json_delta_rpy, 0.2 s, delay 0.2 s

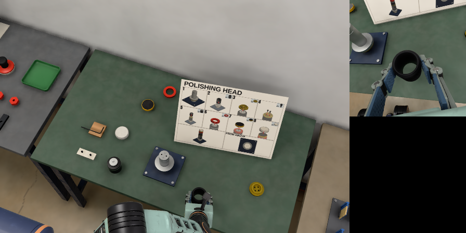R 333 -284 98, 67 7 -74, 11 -99 0, 56. Base. Camera -153 -289 1614, 47 10 -88, 20 -98 0

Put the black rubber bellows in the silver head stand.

{"arm": {"position": {"x": 23.8, "y": 29.8, "z": 24.1}, "rotation": {"roll": 0.0, "pitch": 0.1, "yaw": 2.5}, "grip": 0.34}}
